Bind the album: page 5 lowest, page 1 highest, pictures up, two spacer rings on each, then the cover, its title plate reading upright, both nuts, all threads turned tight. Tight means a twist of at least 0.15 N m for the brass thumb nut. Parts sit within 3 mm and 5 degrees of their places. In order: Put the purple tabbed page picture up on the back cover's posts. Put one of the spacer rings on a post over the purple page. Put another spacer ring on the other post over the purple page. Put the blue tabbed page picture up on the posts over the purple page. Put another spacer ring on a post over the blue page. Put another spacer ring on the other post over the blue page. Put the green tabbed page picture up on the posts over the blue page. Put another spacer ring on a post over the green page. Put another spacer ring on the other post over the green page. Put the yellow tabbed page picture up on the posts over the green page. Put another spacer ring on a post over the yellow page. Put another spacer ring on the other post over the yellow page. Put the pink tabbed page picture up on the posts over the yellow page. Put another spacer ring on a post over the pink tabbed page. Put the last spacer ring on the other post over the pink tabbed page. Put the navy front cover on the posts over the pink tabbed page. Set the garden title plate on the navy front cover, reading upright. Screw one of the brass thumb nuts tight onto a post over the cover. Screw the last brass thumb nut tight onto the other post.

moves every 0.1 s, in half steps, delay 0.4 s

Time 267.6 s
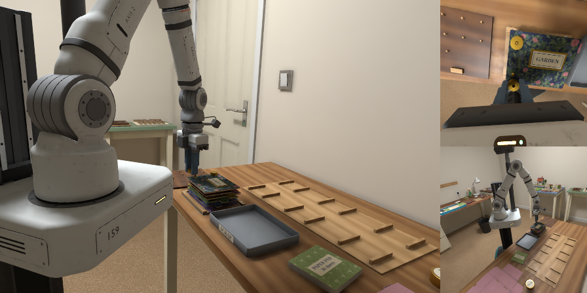C512 R479570466500600500564500423023e459429429

R509502506
R506502508
R506502508
R507506506
R505508503
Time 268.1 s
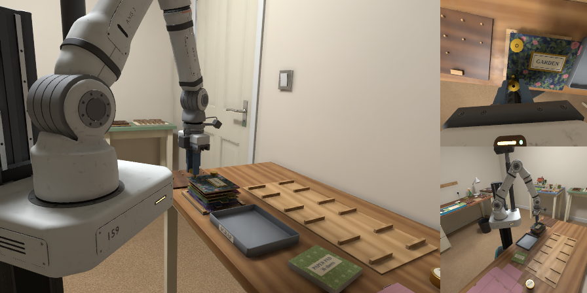C512 R480571467500600500564500423023e460430430

R502508500
R500508500
R500510500
R500510500
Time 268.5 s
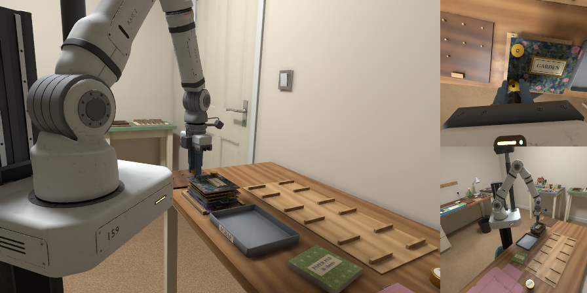C512 R482572469500600500564500423023e461431431

R500506500
hold
hold
R500502500500544500500
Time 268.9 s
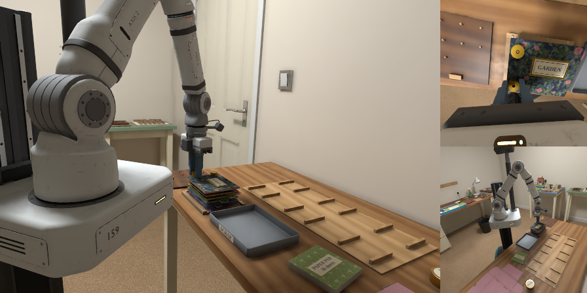C512 R482574469500600500564500423023e462432433

R500502500500590500500
R500502500500608500500
R500502500500610500500
R500502500500610500500
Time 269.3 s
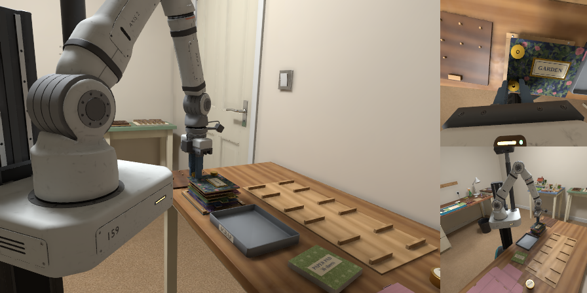C512 R482574469500600500564500423023e462433433

R500502500500610500500
R500502500502610500500
R500502500502610500500
R500502498500610500500
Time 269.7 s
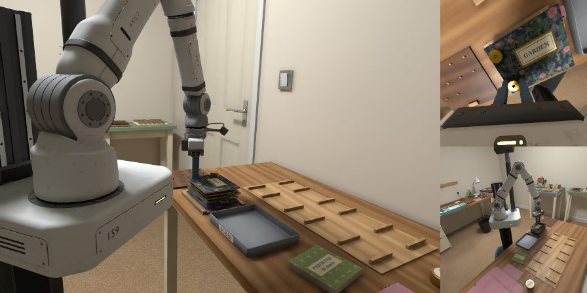C512 R482574469500600500497500400023e462433433

R500502498500610500500
R500502498500608502500
R500502498500608502500
R500502500500610500500
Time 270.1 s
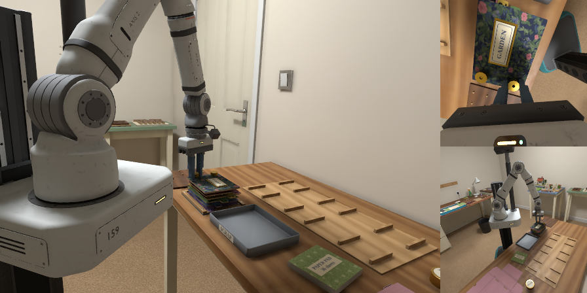C512 R482574469500600500426500433023e462433433

R498502500500610500500
R498502500502610500500
R498502500502610500500
R498502500500608502500
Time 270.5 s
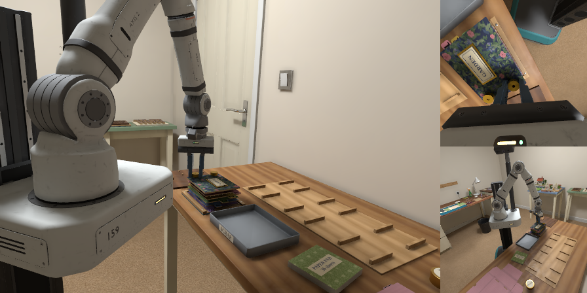C512 R482574469500600500400500507023e462433433

R500502500500608502500
R500502500502610500500
R500502500502610500500
R500502500502608500500
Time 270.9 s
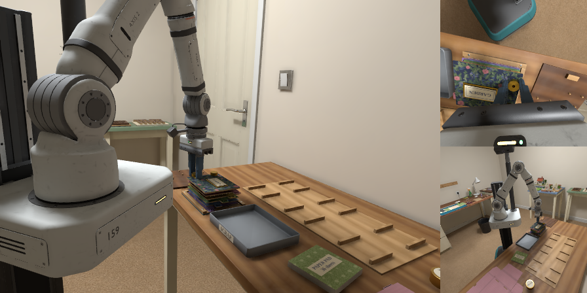C512 R482574469501600500437500578023e462433433

R500502500500608500500
R500502500500608500500
R500500500502608500500
R500500500502610500500
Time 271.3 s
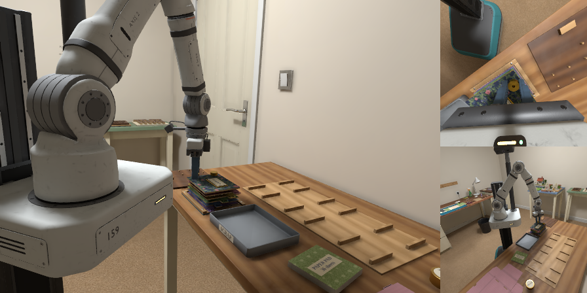C512 R482574469500600500513500599023e462433433

R500500500500610500500
R500500500500608500500
R500500500502600500500
R500500500502564500500
